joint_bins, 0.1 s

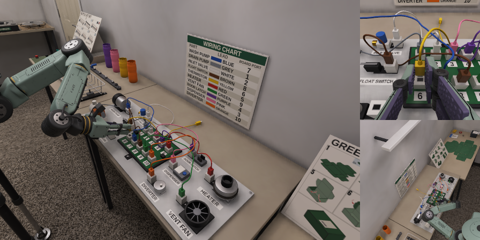R joints -2 113 95 134 123 112 -128, 583 -312 947, 88 0 -48, 0 -100 -1, 15. Torso joints 620. Base. Camera 299 -950 1450, 56 61 -57, 75 -66 3

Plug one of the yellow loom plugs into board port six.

129 127 130 128 129 128 127 0 128 128 128 128
